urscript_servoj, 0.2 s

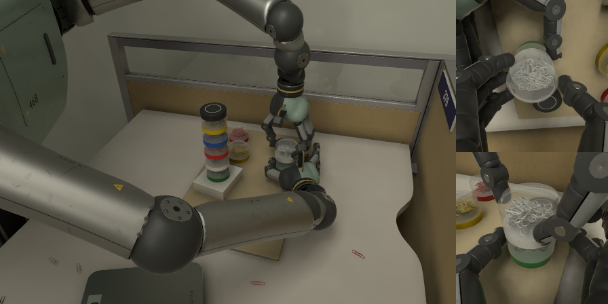R joints 64 17 -94 54 -13 51 138, 620 106 39, -7 98 -19, 99 9 7, 51, tips 0 -36 144, 23 78 145, 0 32 146, -23 77 145. L joints 104 15 -118 75 -70 19 119, 619 113 80, 0 0 -100, -86 52 0, 57, tips 0 38 145, 23 -28 147, 0 -36 146, -23 -27 147. Torso joints 637. Base. Camera 468 -632 609, 0 81 -59, 100 -4 -5
servoj([1.1187, 0.3013, -1.6357, 0.9441, -0.2335, 0.8924, 2.4071]) # right
rq_move(153) # right
set_thumb([0.000, -0.036, 0.144]) # right
set_index([0.023, 0.078, 0.145]) # right
set_middle([0.000, 0.032, 0.146]) # right
set_ring([-0.023, 0.077, 0.145]) # right
servoj([1.8131, 0.2588, -2.0548, 1.3049, -1.2200, 0.3270, 2.0759]) # left
rq_move(140) # left
set_thumb([0.000, 0.038, 0.145]) # left
set_index([0.023, -0.028, 0.147]) # left
set_middle([0.000, -0.036, 0.146]) # left
set_ring([-0.023, -0.027, 0.147]) # left
set_torso([0.637])
set_base([0.000, 0.000, 0.0000])

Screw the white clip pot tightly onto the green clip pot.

servoj([1.1190, 0.3014, -1.6364, 0.9439, -0.2332, 0.8921, 2.4059]) # right
rq_move(182) # right
set_thumb([0.000, -0.006, 0.135]) # right
set_middle([0.000, -0.012, 0.128]) # right
set_ring([-0.023, 0.078, 0.145]) # right
servoj([1.8372, 0.2466, -2.1017, 1.3141, -1.1797, 0.3586, 1.7795]) # left
rq_move(143) # left
set_thumb([0.000, 0.035, 0.144]) # left
set_index([0.023, -0.025, 0.147]) # left
set_middle([0.000, -0.035, 0.146]) # left
set_ring([-0.023, -0.026, 0.146]) # left
set_base([0.000, 0.000, 0.0001])
